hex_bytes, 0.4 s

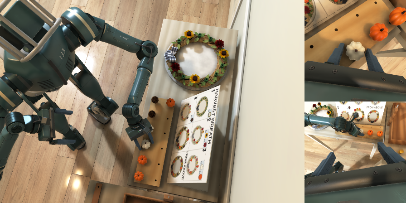R -341 1210 363, 75 65 12, 18 -3 -98, 110. L -60 1505 365, 29 80 -52, -88 0 -48, 56. Base. Camera 2336, -2 93 36, 100 2 0

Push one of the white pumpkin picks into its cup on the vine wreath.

8008008008008008000008038007FD8008008009F3800800800
